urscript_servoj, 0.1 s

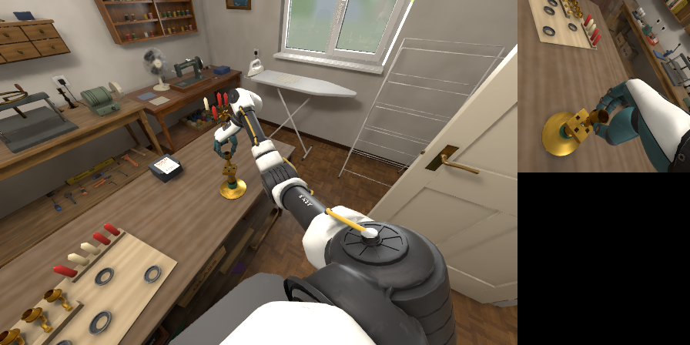R joints 52 20 70 55 -109 -60, 579 -287 231, 1 3 -100, 34 94 3, 19, tips 15 30 124, 24 64 125, 5 63 125, -10 43 56, -22 42 51. Torso joints 442. Base. Head -37 46. Camera 58 -54 696, 55 -42 -72, -61 -79 0
servoj([0.9123, 0.3552, 1.2217, 0.9569, -1.9003, -1.0500])
rq_move(205)
set_thumb([0.015, 0.030, 0.124])
set_index([0.024, 0.064, 0.125])
set_middle([0.005, 0.063, 0.125])
set_ring([-0.010, 0.043, 0.056])
set_little([-0.022, 0.042, 0.051])
set_torso([0.442])
set_base([0.000, 0.000, 0.0000])
set_head([-0.6530, 0.8001])

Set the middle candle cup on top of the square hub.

servoj([0.9010, 0.3543, 1.2164, 0.9549, -1.8877, -1.0608])
rq_move(244)
set_thumb([0.018, 0.057, 0.113])
set_index([0.021, 0.049, 0.120])
set_middle([0.006, 0.051, 0.119])
set_little([-0.021, 0.041, 0.052])
set_head([-0.6515, 0.8001])
